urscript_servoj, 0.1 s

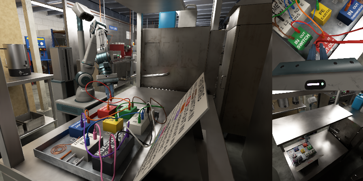R joints 126 -19 89 131 42 19 -21, 450 -230 112, 42 -37 -83, -71 -70 -5, 11. Torso joints 437. Base. Camera 865 -839 356, -39 88 -28, 91 41 1
servoj([2.1914, -0.3236, 1.5561, 2.2896, 0.7377, 0.3282, -0.3737])
rq_move(230)
set_torso([0.437])
set_base([0.000, 0.000, 0.0000])

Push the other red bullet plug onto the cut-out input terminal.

servoj([2.2805, -0.3375, 1.6734, 2.2909, 0.7375, 0.2612, -0.3900])
rq_move(254)
